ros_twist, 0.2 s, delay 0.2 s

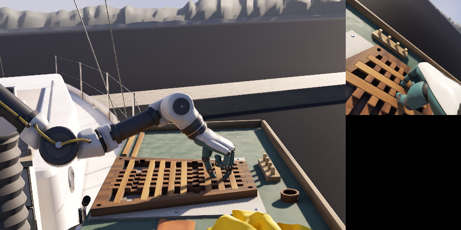R 583 -478 32, 2 3 -100, 84 -54 0, 9, tips 16 30 124, 16 63 125, 7 45 65, -10 42 58, -22 40 53. Base. Camera -74 -1391 448, 48 85 -21, 86 -50 -5

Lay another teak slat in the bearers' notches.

twist: {linear: {x: -0.005, y: 0.055, z: 0.119}, angular: {x: -0.05, y: 0.01, z: -0.26}}
gripper: {position: 0.012}
thumb: {thumb_x: 0.000, thumb_y: 0.009, thumb_z: 0.004}
index: {index_x: 0.000, index_y: 0.000, index_z: 0.000}
middle: {middle_x: 0.000, middle_y: 0.002, middle_z: 0.005}
ring: {ring_x: 0.000, ring_y: -0.003, ring_z: 0.006}
little: {little_x: 0.000, little_y: -0.001, little_z: 0.007}
cmd_vel: {linear: {x: 0.000, y: 0.000}, angular: {z: 0.00}}
